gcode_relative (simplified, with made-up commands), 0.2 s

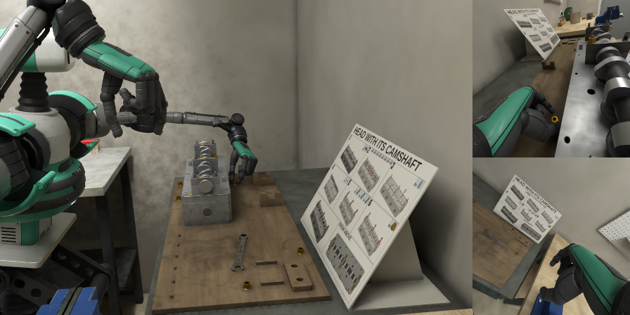R 348 -347 1215, 0 0 -100, 100 1 0, 30, tips 15 16 125, 15 78 126, 6 44 74, -10 40 66, -22 39 59. L 531 404 882, -33 -29 -90, -58 81 -5, 10, tips 15 -29 125, 16 -65 125, 6 -43 74, -10 -40 66, -21 -39 59. Base. Camera 466 -1036 1341, 5 97 -26, 100 -6 -5

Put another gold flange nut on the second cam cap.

T1 G91 G1 X0.0 Y0.0 Z0.0 A0.0 B0.0 C0.0 S30.4
T2 G91 G1 X0.1 Y-0.1 Z-2.9 A0.0 B0.0 C0.0 S10.3
